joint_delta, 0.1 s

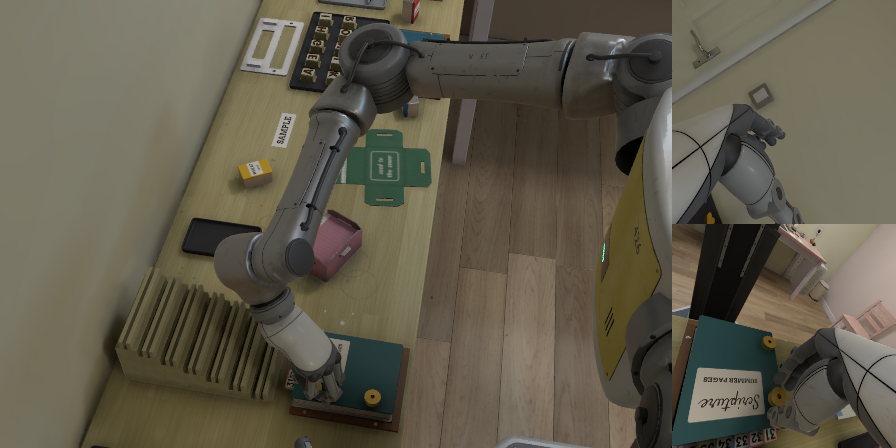R joints 73 29 -83 95 113 -65 -79, 494 29 60, 1 1 -100, -84 54 0, 28, tips 15 28 135, 25 73 136, 7 73 135, -11 43 71. L joints 2 94 -47 139 -59 -67 -138, 486 331 371, 79 -60 12, -61 -80 -2, 104, tips 9 10 133, 25 -112 135, 6 -113 135, -11 -113 131. Torso joints 773. Base. Camera 360 665 1176, 10 -64 -76, -98 -17 1

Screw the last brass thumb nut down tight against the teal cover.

R529421492413525332280500t501500500i500500500m500500499r500500500 L499501500500499500502500t500500500 B500500500
